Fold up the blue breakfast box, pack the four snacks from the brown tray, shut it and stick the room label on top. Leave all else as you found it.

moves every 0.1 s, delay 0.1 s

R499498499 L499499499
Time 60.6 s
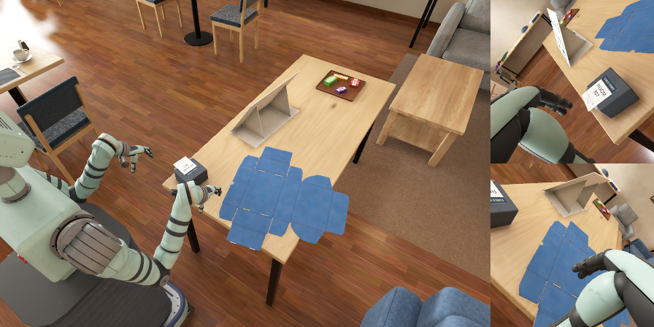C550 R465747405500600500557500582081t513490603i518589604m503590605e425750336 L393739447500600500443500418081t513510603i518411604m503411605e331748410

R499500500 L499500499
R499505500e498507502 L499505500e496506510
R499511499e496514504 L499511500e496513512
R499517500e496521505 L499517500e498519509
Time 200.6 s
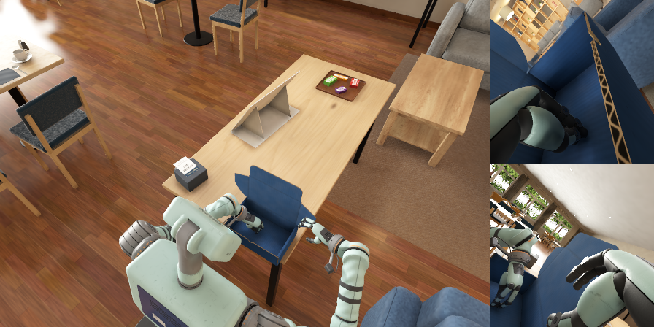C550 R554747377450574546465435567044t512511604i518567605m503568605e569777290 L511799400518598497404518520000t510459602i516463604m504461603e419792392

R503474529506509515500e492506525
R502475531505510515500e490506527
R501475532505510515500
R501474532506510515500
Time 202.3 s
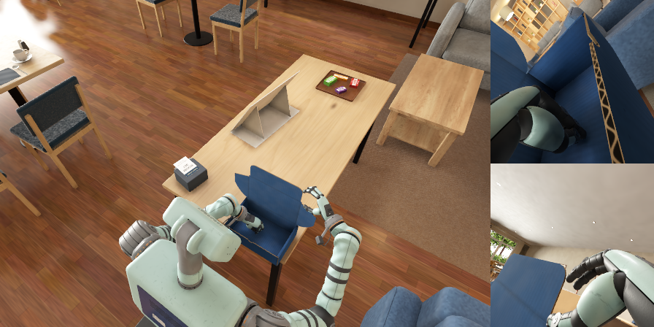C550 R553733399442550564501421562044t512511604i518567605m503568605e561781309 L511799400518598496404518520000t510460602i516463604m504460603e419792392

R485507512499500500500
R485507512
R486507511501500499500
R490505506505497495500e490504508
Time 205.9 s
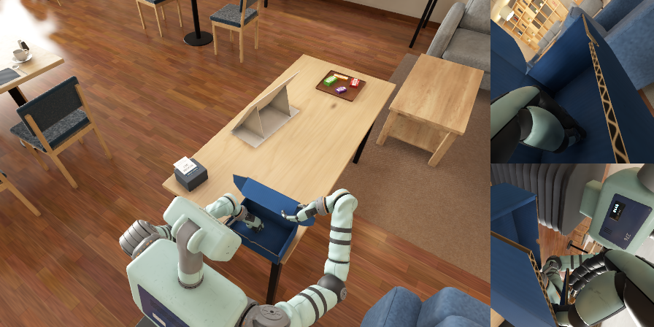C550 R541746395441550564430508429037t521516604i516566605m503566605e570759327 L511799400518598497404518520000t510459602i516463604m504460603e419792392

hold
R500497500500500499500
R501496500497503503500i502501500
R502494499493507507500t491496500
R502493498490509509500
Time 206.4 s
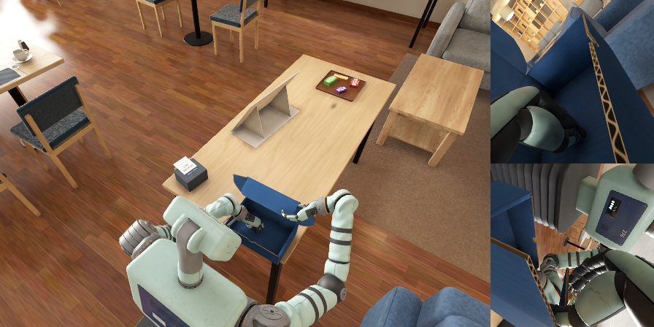C550 R541744395441549564425496434041t519514604i517568605m503567605e570760326 L511799400518598496404518520000t510459602i516463604m504460603e419792392

R502493497490509509500
R502494498490509510500
R503495499490509510500
R503495498490508510500
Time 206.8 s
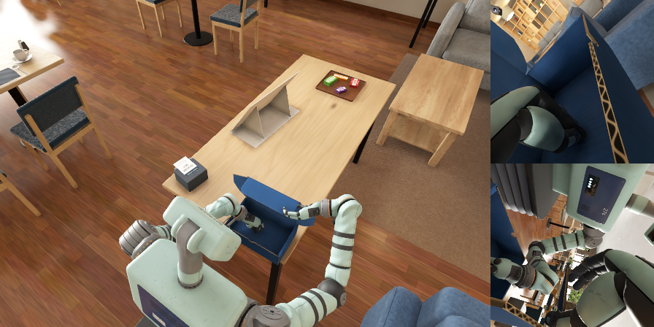C550 R542742394442550564419476446043t514512604i517569605m503567605e570763323 L511799400518598497404518520000t510459602i516463604m504460603e419792392

R503495498490508511500
R503494498490509511500
R505494497490509511500
R510494495490509511500
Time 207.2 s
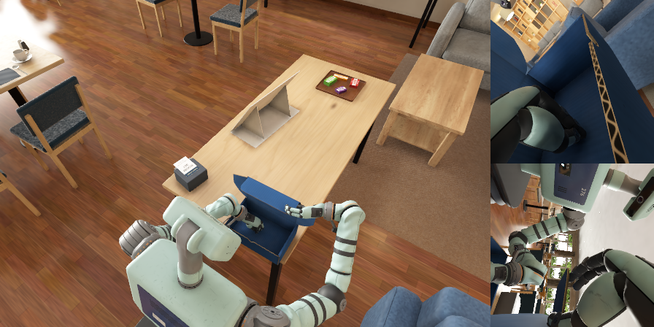C550 R544740393442550564419455462043t513512604i518568605m503567605e570766319 L511799400518598497404518520000t510459602i516463604m504460603e419792392

R514493493490509511500t500499500m500501500
R515492493490508511500
R515493493490508511500t500503500i500497500m500497500
R516498492488509509500t500505500i500495500m500495500
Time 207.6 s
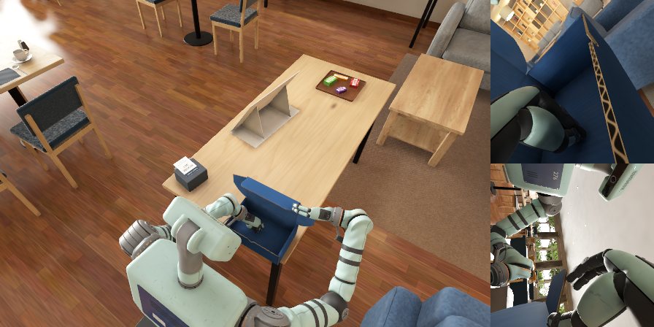C550 R552737389442551564426435484040t513513604i518566605m503566605e572768313 L511799400518598497404518520000t510459602i516463604m504460603e419792392

R519503491486508506500
R521506490485507504500t500504500i500495500m500495500
R522508489485507503500t500503500i500496500m500495500
R522510489485508503500t500503500i500496500m500495500
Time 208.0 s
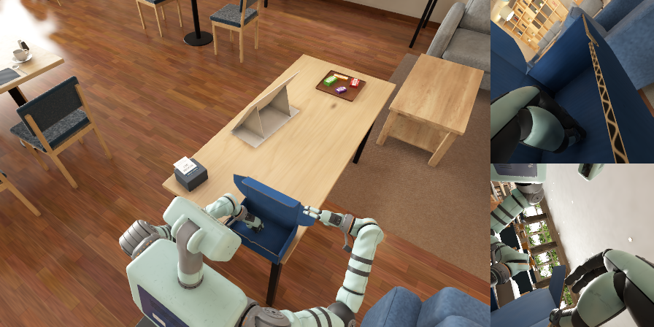C550 R560740385445560558429430505031t513517604i518561605m503560605e576766304 L511799400518598497404518520000t510459602i516463604m504460603e419792392

R522511491484507503500t500503500i500496500m500495500
R521514495485505503500t500503500i500496500m500495500
R520519500486502503500t500503500i500496500m500495500
R519528508487497503500t500503500i500496500m500495500
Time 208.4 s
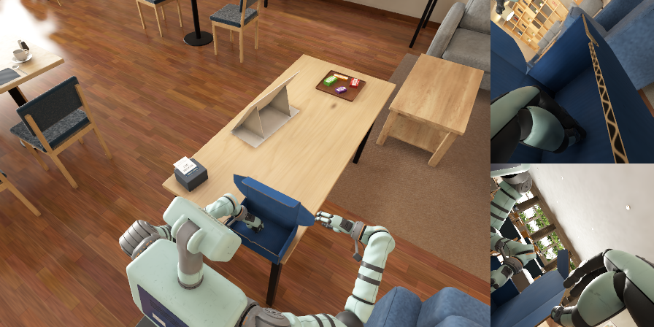C550 R570747382445569547434430527022t513520604i518556605m503554605e579762299 L511799400518598497404518520000t510459602i516463604m504460603e419792392

R517534515488493504500t500503500i500496500m500495500e497493531
R508531520490493504500t500503500i500496500m500495500e490498539
R496525523493494502500t500504500i500496500m500495500e487499538
R480514526497495501500t500504500i500496500m500495500e485503531
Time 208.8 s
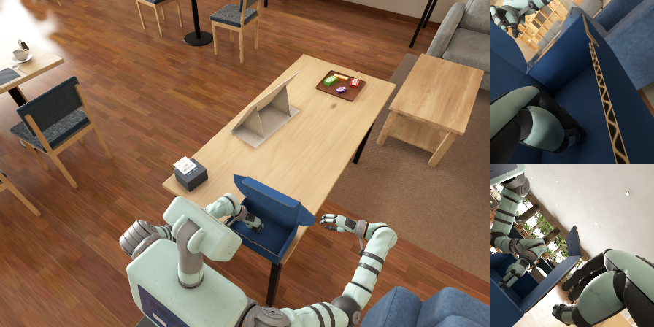C550 R574761389437571531436430530013t513524604i518552605m503548605e576761314 L511799400518598497404518520000t510460602i516463604m504460603e419792392

R468505524499497501500t500504500i500496500m500495500e485509521
R471501504502500504500t500504500i500495500m500495500
R478499482504504507500t500504500i500495500
R480499477504509508500t500504500i500495500
